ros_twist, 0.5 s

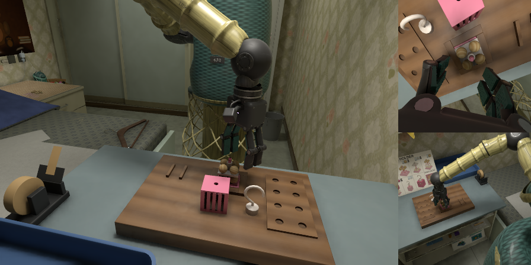R 670 186 113, 0 0 -100, -61 -79 0, 70. Camera 1222 244 417, -87 -27 -41, -30 95 2

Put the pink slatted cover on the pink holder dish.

twist: {linear: {x: 0.093, y: -0.027, z: 0.040}, angular: {x: 0.00, y: 0.00, z: 0.64}}
gripper: {position: 0.070}
